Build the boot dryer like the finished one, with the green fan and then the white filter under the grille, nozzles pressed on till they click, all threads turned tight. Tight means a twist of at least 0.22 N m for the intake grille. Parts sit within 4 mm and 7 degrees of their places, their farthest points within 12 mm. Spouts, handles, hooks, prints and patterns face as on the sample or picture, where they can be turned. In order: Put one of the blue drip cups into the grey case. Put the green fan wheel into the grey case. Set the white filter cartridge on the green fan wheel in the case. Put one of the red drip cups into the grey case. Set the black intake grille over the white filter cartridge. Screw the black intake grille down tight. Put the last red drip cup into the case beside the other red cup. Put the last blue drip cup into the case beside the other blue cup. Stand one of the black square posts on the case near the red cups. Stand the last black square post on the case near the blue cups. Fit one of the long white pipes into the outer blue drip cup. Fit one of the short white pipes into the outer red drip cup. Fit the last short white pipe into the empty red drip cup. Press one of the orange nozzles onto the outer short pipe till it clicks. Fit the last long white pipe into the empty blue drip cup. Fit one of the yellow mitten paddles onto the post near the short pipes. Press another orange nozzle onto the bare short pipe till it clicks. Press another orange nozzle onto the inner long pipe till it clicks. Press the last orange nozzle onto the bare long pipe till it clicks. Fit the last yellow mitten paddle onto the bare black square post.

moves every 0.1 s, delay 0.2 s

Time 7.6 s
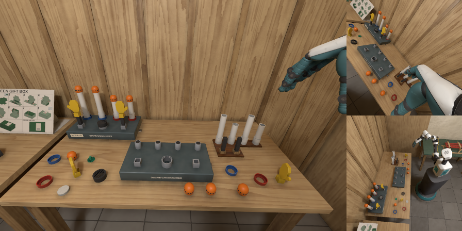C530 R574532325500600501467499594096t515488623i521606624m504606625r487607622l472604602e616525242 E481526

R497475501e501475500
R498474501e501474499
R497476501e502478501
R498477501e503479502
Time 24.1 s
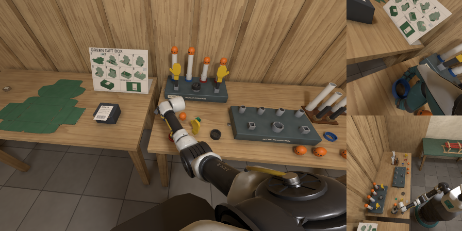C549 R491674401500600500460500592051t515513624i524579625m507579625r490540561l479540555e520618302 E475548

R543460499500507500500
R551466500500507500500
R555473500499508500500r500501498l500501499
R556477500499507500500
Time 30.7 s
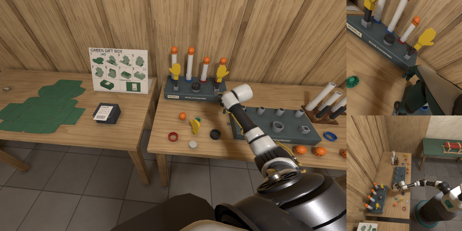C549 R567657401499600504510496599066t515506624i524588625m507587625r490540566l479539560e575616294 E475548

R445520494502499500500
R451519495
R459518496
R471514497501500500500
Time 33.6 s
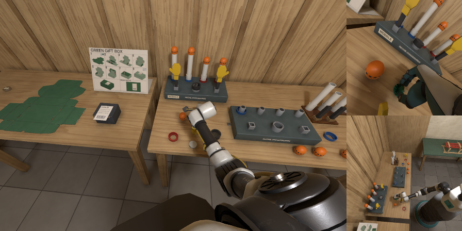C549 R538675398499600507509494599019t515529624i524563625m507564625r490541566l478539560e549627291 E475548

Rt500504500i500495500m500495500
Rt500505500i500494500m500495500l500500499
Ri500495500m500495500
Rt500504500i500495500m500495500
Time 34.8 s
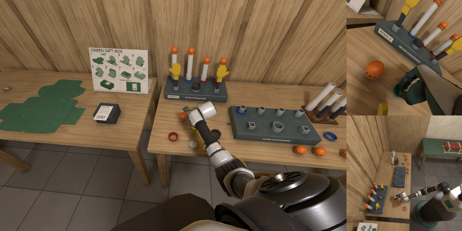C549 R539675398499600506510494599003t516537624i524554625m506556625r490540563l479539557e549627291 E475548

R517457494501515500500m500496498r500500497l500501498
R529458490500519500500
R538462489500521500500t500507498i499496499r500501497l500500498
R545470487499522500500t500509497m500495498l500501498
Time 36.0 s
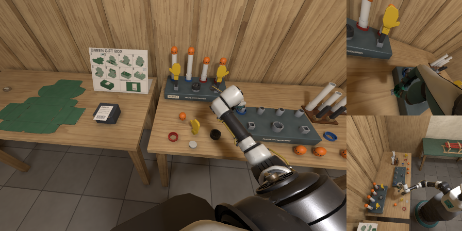C549 R582648387503600506574494566003t515536624i523554625m506556625r490542556l478542551e580616289 E475548

R553495485500521500500
R553496485500521500500
R553497485500522500500
R553499485499522500500
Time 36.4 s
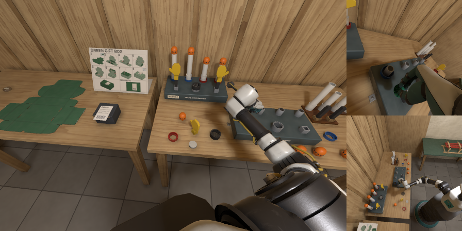C549 R602647382505600505590494543003t515536624i523554625m506556625r490542556l478542551e592606288 E475548

R552499485499522500500
R552500485500521499500
R551501485500521499500
R547502486500519500500
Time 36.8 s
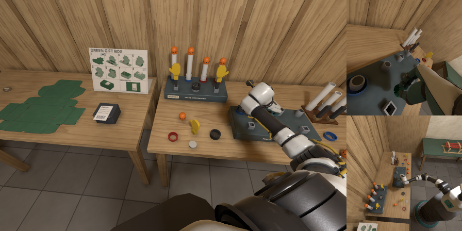C549 R622647376506600503598494516003t515536624i523554625m506556625r490542556l478542551e598598288 E475548

R538501489500516500500
R527501491500511499500
R517500494500508499500
R510500495
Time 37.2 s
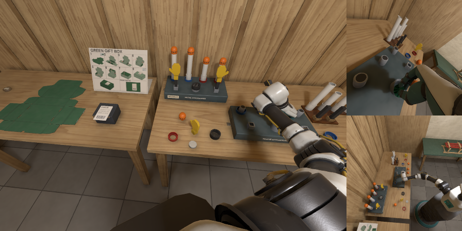C549 R638649372506600502600494495003t515536624i523554625m506556625r490542556l478542551e598596291 E475548

R505499497500503500500
hold
hold
hold
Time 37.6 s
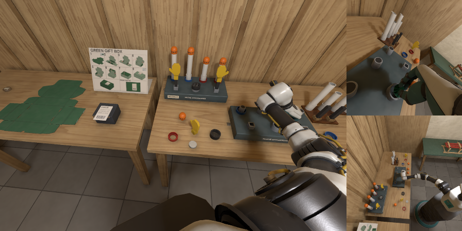C549 R641649371506600501599494490003t515536624i523554625m506556625r490542556l478542551e598596292 E475548

hold
hold
hold
R498498499
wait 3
R500502499
R501506500
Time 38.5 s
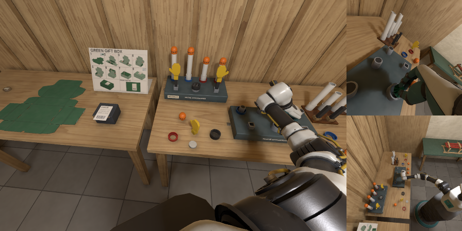C549 R641649371506600501599494490003t515536624i523554625m506556625r490542556l478542551e597597292 E475548

R500510500t499506498
R499511499
R499512498
R499512499
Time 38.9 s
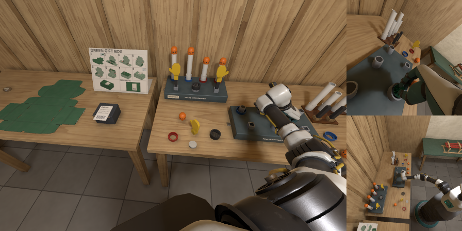C549 R641653372506600501599494490003t514536624i523553625m506556625r490542556l478542551e595599293 E475548

R499511499
R498509499
R499506498
R499505498
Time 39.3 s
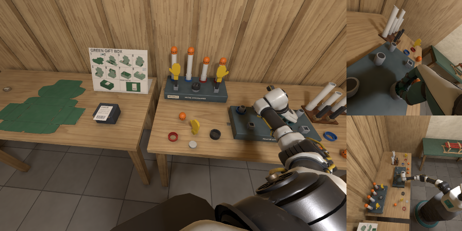C549 R641658372506600501599494490003t514536624i523553625m506556625r490542556l478542551e592602294 E475548

hold
Rt500507498
Rt500509498
Rt500510497i499496498m500496499r499501500
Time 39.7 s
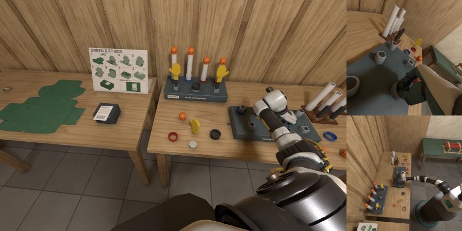C549 R641659372507600501599493490003t514536624i523553625m506555624r490542556l478542551e591602295 E475548

hold
R499499499t500505498i500498499m500498499
R499497499t500499500i500500501m500500499r501499500
R499495499t500497500i500502501m500502500
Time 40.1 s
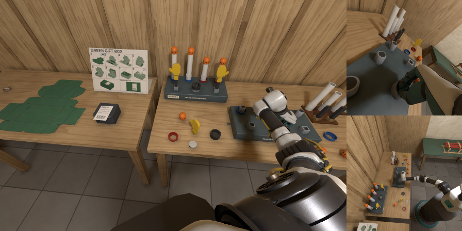C549 R641659372507600501599493490003t514536624i523553625m506555625r490543556l478542551e591603295 E475548

R499494499t500495500i500504500m500505500
R499488499t500489500i501516500m500512500r500499502l500499501
R498479498t501474500i500526499m500526500l501497503
R493472498500499500500t501468499i500525499r499499506l501498505
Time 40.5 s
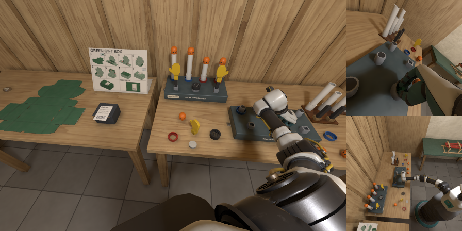C549 R641658372507600501599494490012t514533623i524559626m506561624r491542557l478541551e592602294 E475548

R484473496500497500500t501475499
R470475494500494500500t500495500i500505500m500504500l500500502
R455475492500492501500t500505501r500500502l500500502
R444474491500490501500t500507501r500500502
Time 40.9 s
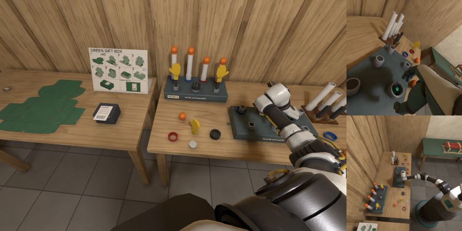C549 R636649371507600502600493493065t515503623i524583625m506583625r490541562l479539556e600596289 E475548

R439476490500489501500r500500502l500500502
R438478489499488501500t500502500r500500502l500500502
R437481489499486501500r500500502
R437483490499485501500
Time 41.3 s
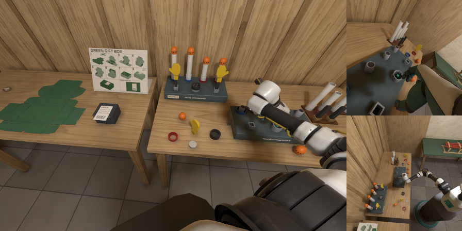C549 R615640368506600503600493507057t515510624i524583625m506583625r490541564l478539558e608583286 E475548

R435485490499483502500l501500501
R435488491499481502500
R436490491500479501500
R439494492500478501500
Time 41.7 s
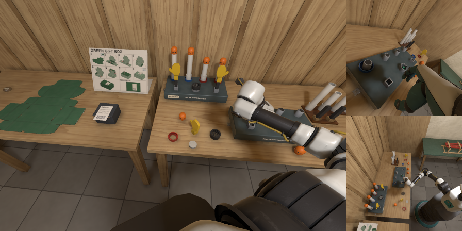C549 R591635363504600503596495529057t515511624i524583625m506583625r490541566l479539559e606590284 E475548

R443496492500478500500
R446498493500478500500
R449501493500478500500
R453504494500477501500
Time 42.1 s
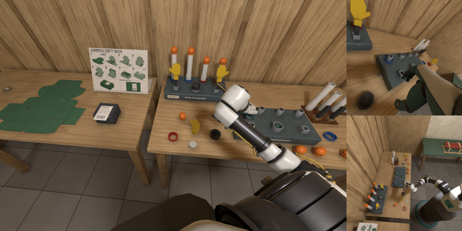C549 R570633360503600504584495554057t515511624i524583625m506583625r490541566l479539560e587615281 E475548

R456506494499477500500
R459508494499478500500
R460510494500478500500
R463513494500478500500
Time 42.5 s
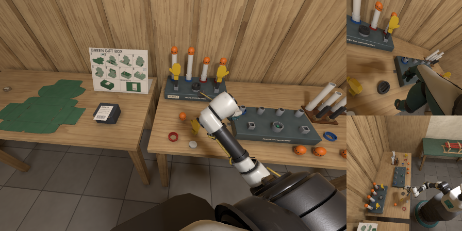C549 R554635358502600504564496577057t515511624i524583625m506583625r490541566l479539560e570628276 E475548

R465516494500477500500
R468518495500478501500
R471520495500478501500
R474522495500478501500
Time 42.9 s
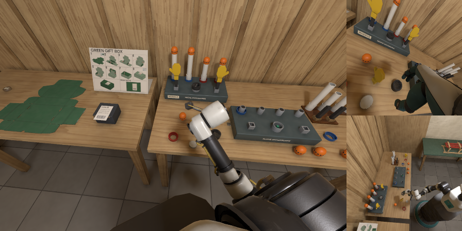C549 R541641356501600504539496592057t515511624i524583625m506583625r490541566l479539560e559634268 E475548

R477525496499477500500
R480527497499477500500
R483528498500478500500
R486528497500478500500
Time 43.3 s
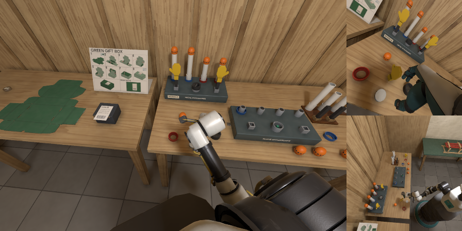C549 R532651355499600503511497599057t515511624i524583625m506583625r490541566l479539560e557635261 E475548

R488529498500478500500
R491530498500478501500
R494530499500478501500
R496527499500481500500
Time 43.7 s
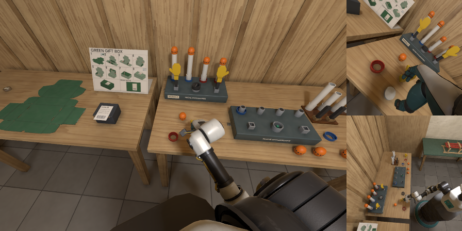C549 R527662354499600502482498598057t515511624i524583625m506583625r490541566l479539560e561634257 E475548

R498520500500485500500
R498513500500490500500
R499508500500494500500
R498504499500496500500
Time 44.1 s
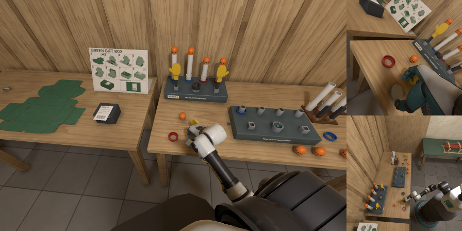C549 R527671354498600502461498592057t515511624i524583625m506583625r490541566l479539560e566633257 E475548

hold
R499499500
hold
hold
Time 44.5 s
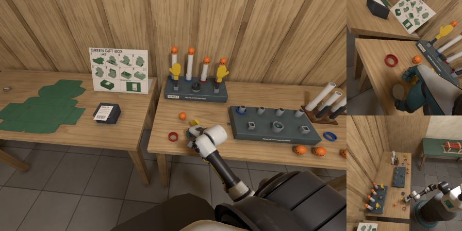C549 R526673354498600502458498591057t515511624i524583625m506583625r490541566l479539560e567632258 E475548

hold
hold
R499500500
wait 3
R500505500
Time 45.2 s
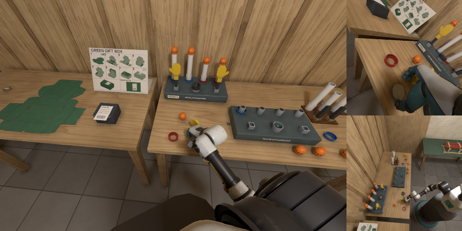C549 R526673354498600502458498591057t515511624i524583625m506583625r490541566l479539560e567632258 E475548

R500512499
R500515499
R500511499
R500506500
hold
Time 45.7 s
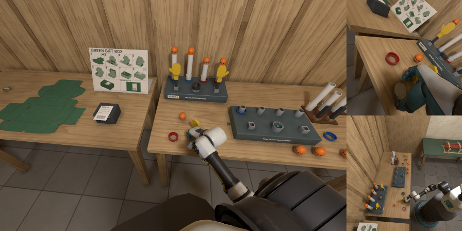C549 R527677354498600501458498591057t515511624i524583625m506583625r490541566l479539560e566633257 E475548

hold
hold
Rt500505500i500495500m501495500
hold
Rt500505500i500495500m500495500
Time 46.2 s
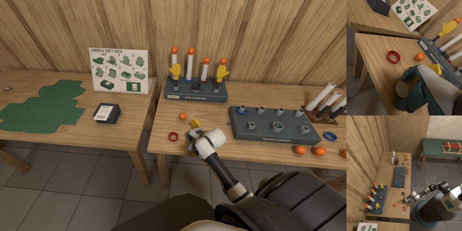C549 R527678354498600501458498591057t515511624i524583625m506583625r490541566l479539560e566633257 E475548

Rt500504500i500495500m500496500
Rt500504500i500495500m500495500
Rt500504500i500495500
Rt500504500i500495500m500496500
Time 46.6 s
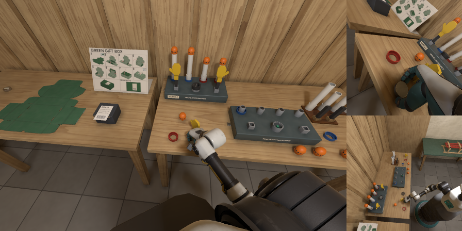C549 R527678354498600502458498591044t515517624i524576625m506576625r490541566l479539560e566633257 E475548

Rt500499500i500501500m500496500
Rt499500500i500499500m500501500
Rt500505500i500498500m500499500
Rt501511498i499495499m500498499r500500497l500500498
Rt501513498i499494499m500495499
